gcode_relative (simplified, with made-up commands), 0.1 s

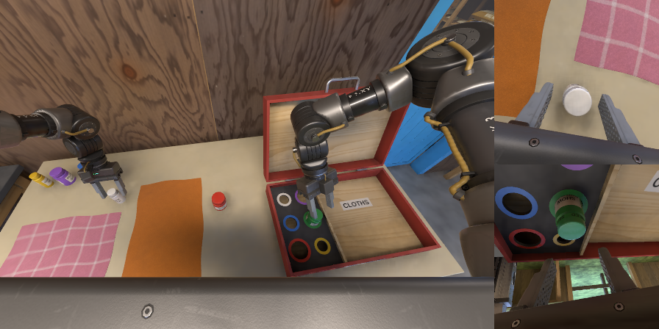R 345 -229 140, -51 -29 -81, 49 -87 0, 57. L 441 499 55, -37 -6 -93, -16 99 0, 61. Base. Head 0 54. Camera 123 0 675, 59 0 -81, 0 -100 0

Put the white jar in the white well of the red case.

T2 G91 G1 X0.1 Y0.0 Z-0.4 A0.0 B0.0 C0.0 S20.8
